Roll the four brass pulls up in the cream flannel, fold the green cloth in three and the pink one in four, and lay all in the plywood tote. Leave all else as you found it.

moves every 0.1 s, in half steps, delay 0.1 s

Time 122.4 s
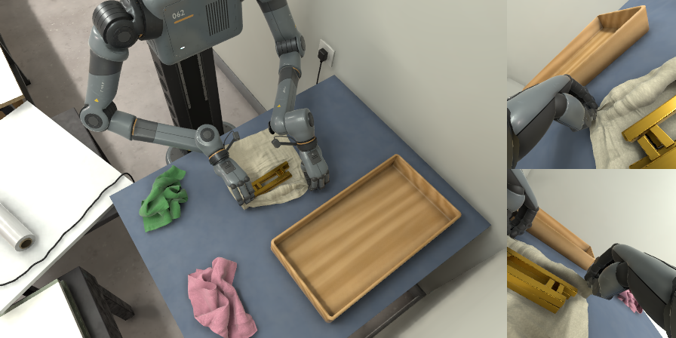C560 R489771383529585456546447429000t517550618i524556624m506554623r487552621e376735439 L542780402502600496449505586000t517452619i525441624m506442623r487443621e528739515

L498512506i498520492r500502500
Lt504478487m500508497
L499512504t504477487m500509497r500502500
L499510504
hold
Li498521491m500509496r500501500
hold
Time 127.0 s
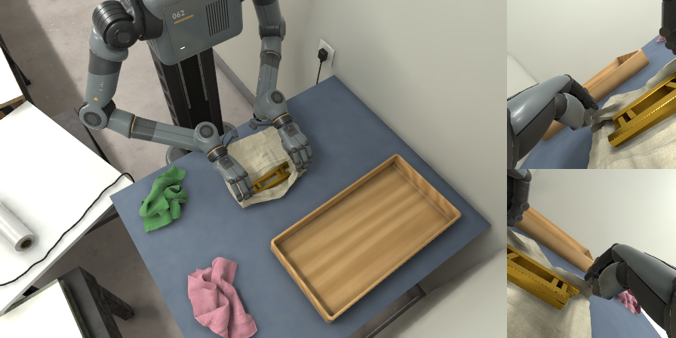C560 R488771387533581451545441433000t517550618i524556624m506554623r487552621e375735442 L531771413528583453457555571000t517452620i524442625m506443624r487448621e512742542

R498502506497500500500 L495504509491500495500e488498513
L496502504
hold
R500500500
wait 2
R497496500499500499500 L502496504499502499500
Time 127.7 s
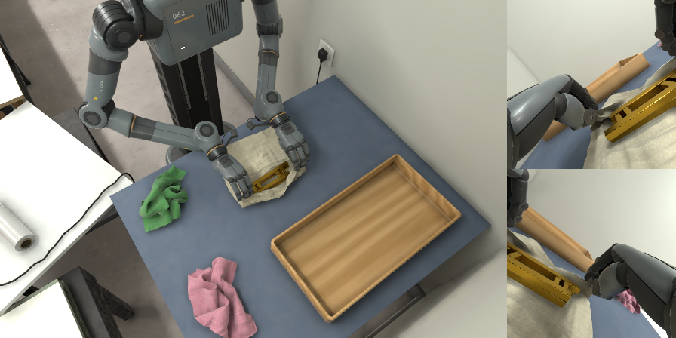C560 R488771387533580450545440434000t517550618i524556624m506554623r487552621e374735442 L531771414530581450458559569000t516452620i524442625m506443624r487448621e510742544

R492494501 L503494508
R487492502497500497500 L503494511497500497500
R486492504496500496500 L504492514496500496500
R488496505496500496500 L502494515494500498500
R488500508496500496500 L500500516493500496500
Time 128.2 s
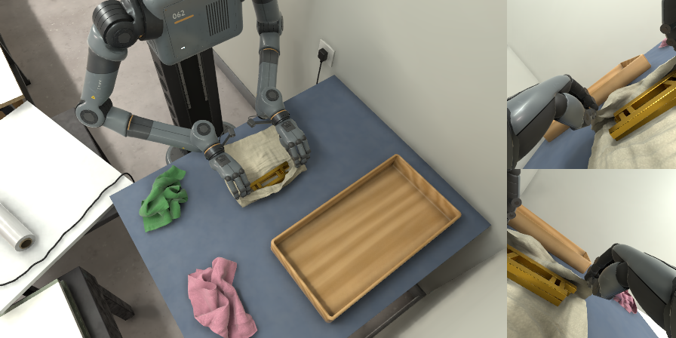C560 R485769388535578448543437435000t517550618i524556624m506554623r487552621e371734443 L531769416531579447460562568000t516452620i524442625m506443624r487448621e511741548

R489502509496500496500 L498502514493500496500
R491502508494500498500 L497502513494500498500
R492502506496502499500 L496504510494500498500
R495502506497502497500 L496504507
L499502504499500499500
